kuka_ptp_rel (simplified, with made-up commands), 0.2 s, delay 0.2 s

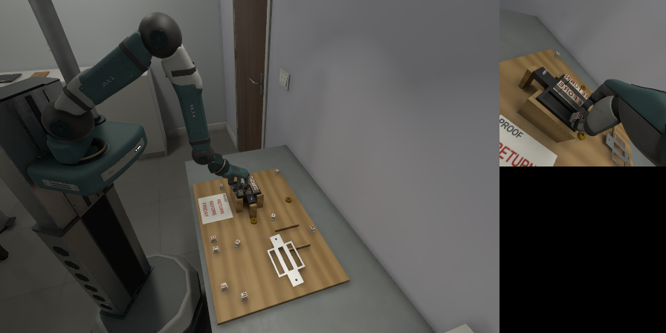R joints -24 49 127 -37 -6, 482 202 115, 8 -3 -100, 87 49 6, 5, tips 15 32 125, 15 61 125, 6 43 71. Torso joints 790. Base. Camera 667 -475 773, -17 77 -61, 98 22 1

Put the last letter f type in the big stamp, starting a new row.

PTP_REL {A1 -0.08, A2 -0.01, A3 0.00, A4 0.00, A5 0.05}
GRIP(6.5)
SET_thumb({thumb_x -0.1, thumb_y -4.1, thumb_z 0.4})
SET_index({index_x 0.0, index_y 4.8, index_z 0.8})
